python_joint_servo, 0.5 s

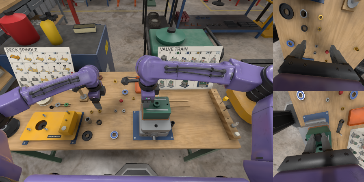R joints 100 29 85 111 -49 -105 -158, 412 -37 241, 0 0 -100, 100 4 0, 23. L joints 79 53 90 105 -68 -100 -5, 486 212 132, 0 0 -100, 100 2 0, 80. Torso joints 808. Base. Camera 123 1 715, 60 1 -80, 1 -100 0
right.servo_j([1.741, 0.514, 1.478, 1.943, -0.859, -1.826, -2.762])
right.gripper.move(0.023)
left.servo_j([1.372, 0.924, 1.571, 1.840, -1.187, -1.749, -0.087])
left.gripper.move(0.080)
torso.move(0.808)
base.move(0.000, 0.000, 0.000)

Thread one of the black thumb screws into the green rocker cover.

right.servo_j([1.961, 0.476, 1.262, 1.945, -0.812, -1.594, -1.638])
right.gripper.move(0.000)
left.servo_j([1.373, 0.923, 1.572, 1.838, -1.185, -1.750, -0.088])
